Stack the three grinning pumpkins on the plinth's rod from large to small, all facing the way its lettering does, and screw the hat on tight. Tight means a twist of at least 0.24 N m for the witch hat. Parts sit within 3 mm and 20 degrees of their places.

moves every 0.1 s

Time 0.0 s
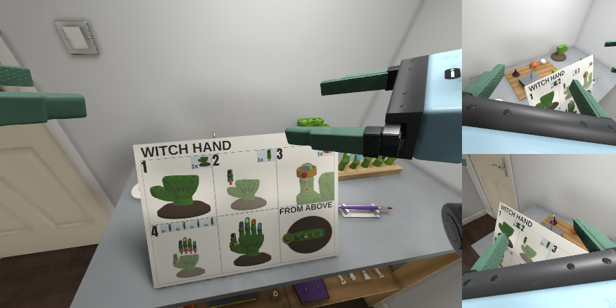C537 R526524305430532563559477577110e608568285 L452514296548529583585509447110e372553257 E495537

hold
R500498500 L500498500e498496497
R500492499e504490497 L500493499e495489493
R500486499e507483495 L500486499e494481490
R500480499501500500500e507477495 L500480499501500500500e494475489
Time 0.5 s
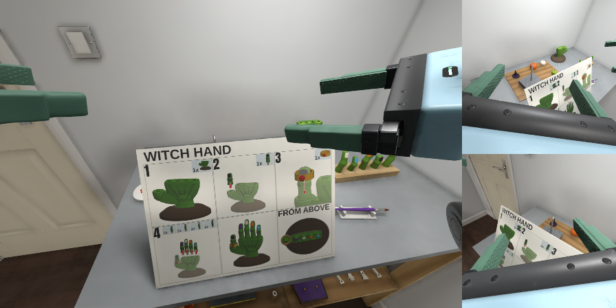C537 R526524306430532563559477577110e609568285 L452514297548529583585509447110e371553255 E495537

R500476499e505474497 L500475499e496472491
R500474499e503473498 L500474499e498472494
R500475500e502474497 L500476500e499474495
R500477500e503477496 L500478500e498476494
R500479500e503479495 L500479499e498477493
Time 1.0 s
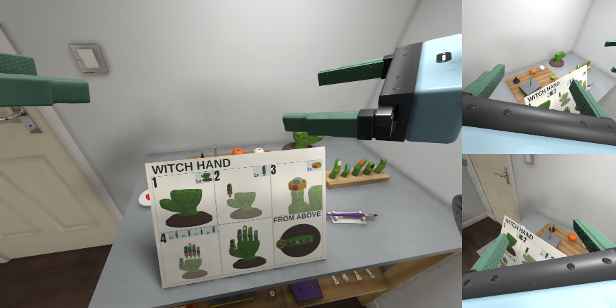C537 R525522309430532564559476577110e610565287 L452512300548529583585509447110e369550255 E495537

R501478500e503477495 L500477499e498476493
R501479500e503479494 L500479500e498478493
R500479499e503478493 L500479500e499478493
R499477499501500500500e503476493 L500477500501500500500e499476492
R500478500e503477492 L500478500e498476491
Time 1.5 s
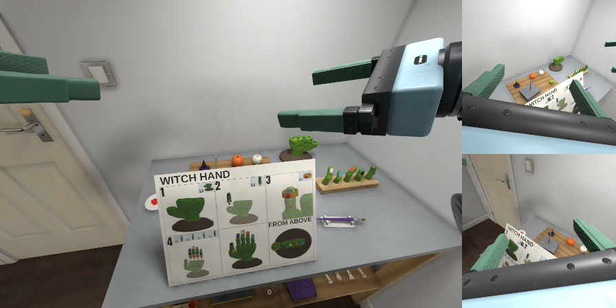C537 R525523313430531564559476577110e611566288 L452512304548528583584510447110e368550256 E495537

R500479500e503478492 L499480500500500500500e498477490
R500481501e503480491 L499482500e499478490
R500486502499500500500e505483488 L500486501499500500500e498481489
R500493502e506489487 L500493502e498485488
R500500502499500500500e503497492 L500500503499500500500e498494492
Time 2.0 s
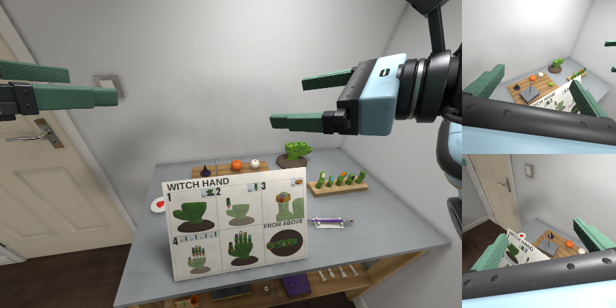C537 R524528320430532563559476577110e613568289 L451518311548529583585509447110e366551256 E495537

R500503501
hold
hold
hold
hold
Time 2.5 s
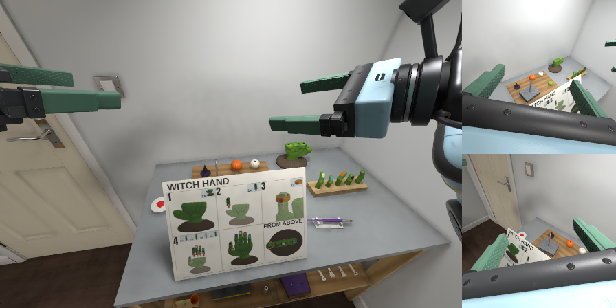C537 R524528321430532563559477577110e613568288 L451518312548529582585509447110e366551256 E495537

B500500495
B500500488
B500500480
B500500472
B500500464
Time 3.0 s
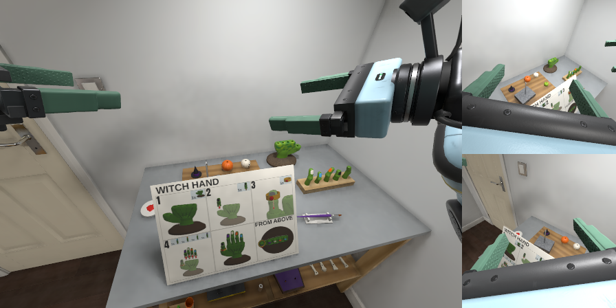C537 R524528321430532563559477577110e612568290 L451518312548529582585509447110e365551254 E495537

B500500457
B500500450
B500500444
B500500438
B500500433
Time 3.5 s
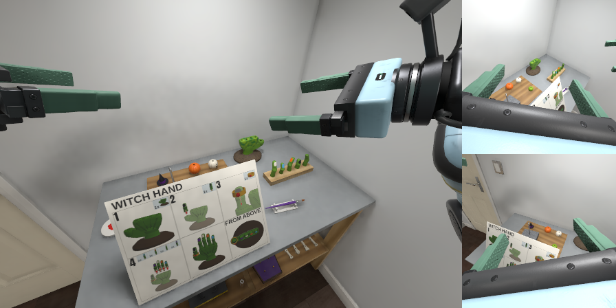C537 R524528321430532563559477577110e611568291 L451518312548529582585509447110e365551252 E495537

B500500429
B500500426
B500500422
B500500420
B500500418
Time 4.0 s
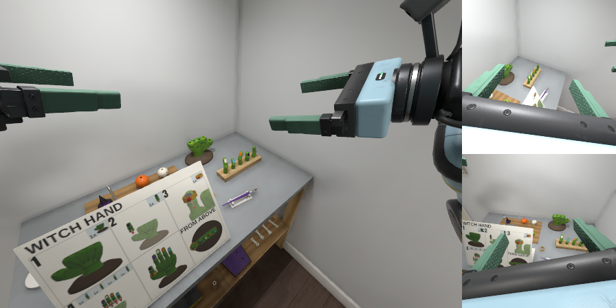C537 R524528321430532563559477577110e611568292 L451518312548529582584509447110e365551252 E495537

B500500418
B500500418
B500500419
B500500422
B500500424
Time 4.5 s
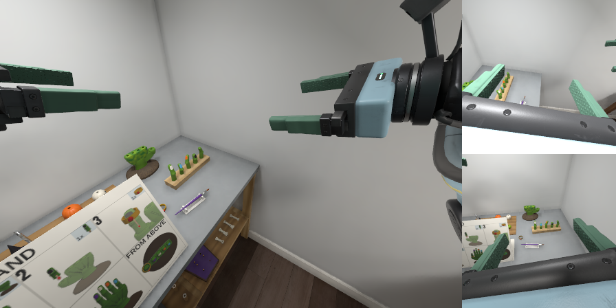C537 R524528321430532563559477577110e611568291 L451518312548529582585509447110e365551252 E495537

B500500427
B500500431
B500500436
B500500442
B500500447
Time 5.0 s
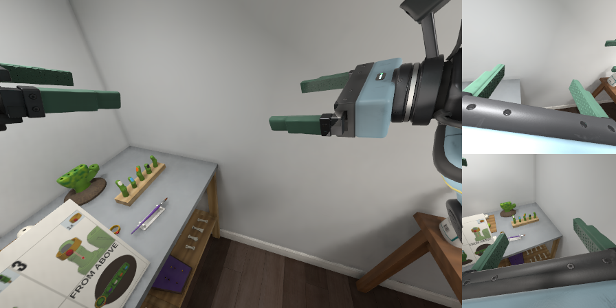C537 R524528321430532563559477577110e612568290 L451518312548529582585509447110e365551253 E494537

B500500454
B500500461
B500500468
B500500475
B500500484
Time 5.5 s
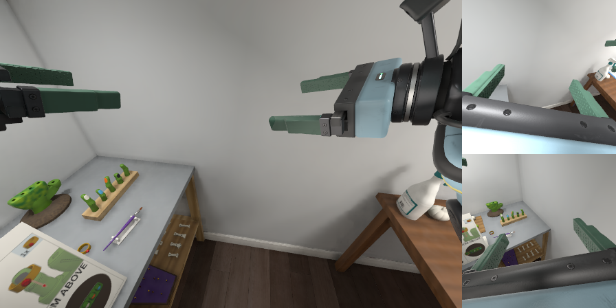C537 R524528321430532563559477577110e613568289 L451518312548529582585509447110e366551255 E494537

B500500492
hold
hold
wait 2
E502500
E516500
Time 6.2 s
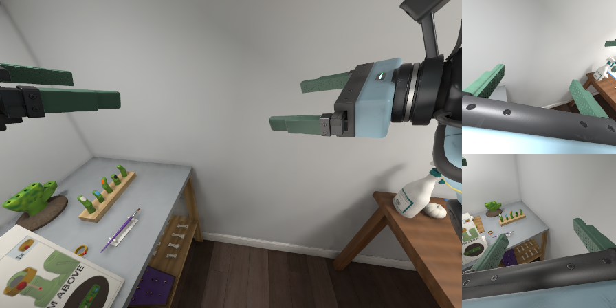C537 R524528320430532563559477577110e613568288 L451518312548529582584509447110e366551256 E495537

E542501
E573501
E604501
E629502
E646502
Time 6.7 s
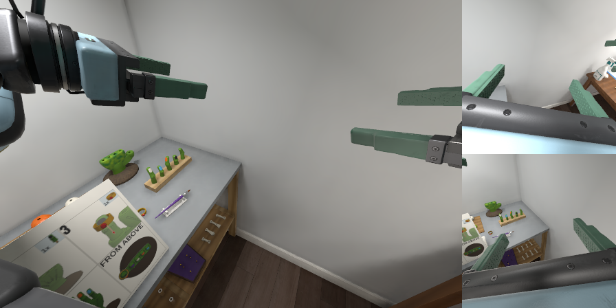C537 R559528303461532586585477548110e628568238 L488518324577529556557509418110e388551307 E518537

E654502
E652502
E641502
E620502
E592501
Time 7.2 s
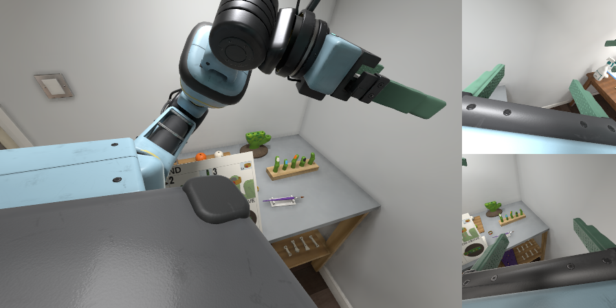C538 R595528238534532588593477473110e597568143 L561517303594529484481509402110e478551363 E563538

E558501
hold
hold
hold
hold
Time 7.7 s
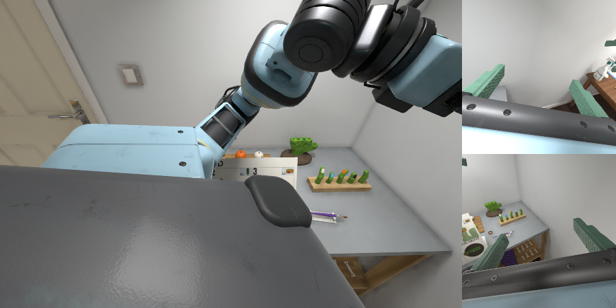C538 R595528219551532580586477455110e578568126 L574517290589529466462509408110e505551364 E575538

hold
hold
L502504506500499500465
L503509513500497501500
L506516524500495502500
L508522533500493502500
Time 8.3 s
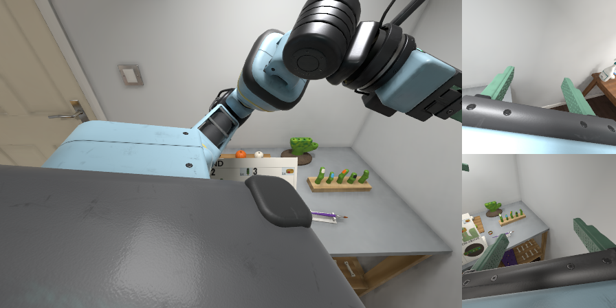C538 R595528219551532580586477455110e578568126 L577523297590531471467508406075e500553366 E575538

L510527539500491502500
L510530542500490503500
L511531544501490503500
L511530545501490503500
L510530545500490503500
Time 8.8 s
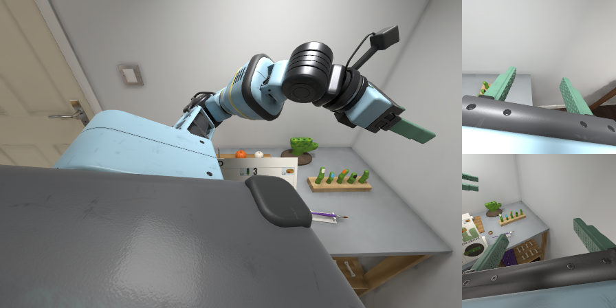C538 R595528219551532580586477455110e578568126 L583539320593536488484507402075e481556370 E575538

L509530544500490503500
L507531544500490503500
L505531544500490503500
L500531545500491504500
L495530545500491504500
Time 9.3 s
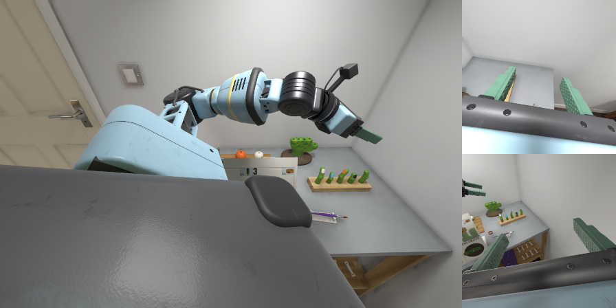C538 R595528219551532580586477455110e578568126 L585555345591542504502506400075e467551370 E575538

L490530544499491503500
L486529543499491503500
L482528542499491503500
L479527542499492503500
L477527541499492504500
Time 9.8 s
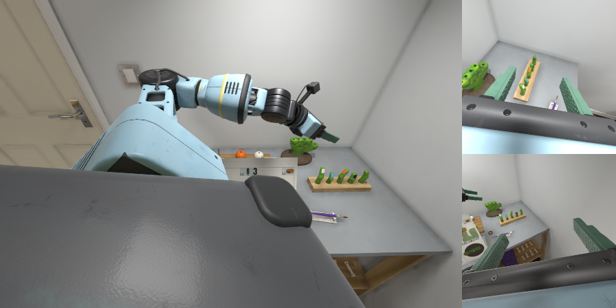C538 R595528219551532580586477455110e578568126 L577571369587547518518505402075e454538367 E575538

L477527541499492504500e486487494
L477527541499492503500e489492495
L477527541498492503500e492493496
L476527541498492504500e494495497
L477527540499492503500
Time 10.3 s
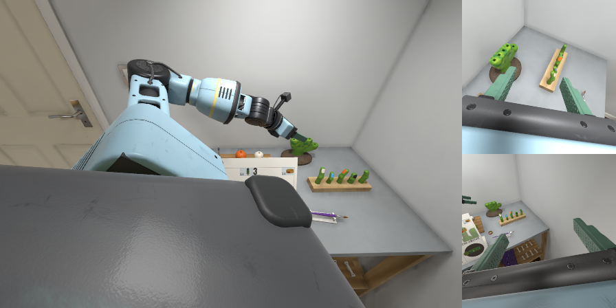C538 R595528219551532580586477455110e578568126 L564586391580553529532503405075e448533364 E575538

L477526540499492503500
L477526541499492504500
L476527540499492504500
L476528539498493504500
L474528538498493504500
